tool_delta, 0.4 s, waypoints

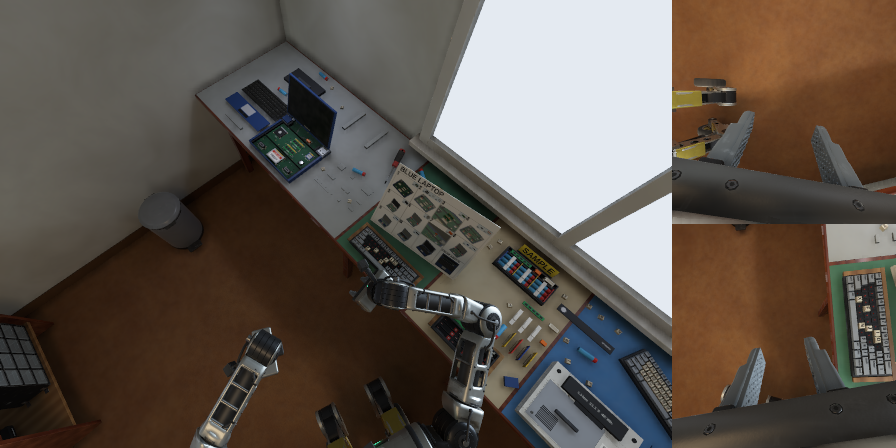R 47 955 221, -36 88 30, 64 0 76, 44. L -218 949 28, -20 98 -6, -26 0 96, 62. Base. Camera 1268, -2 91 41, 100 2 0

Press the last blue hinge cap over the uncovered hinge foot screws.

R499501499500501500500 L499500500500500500500 B509500432
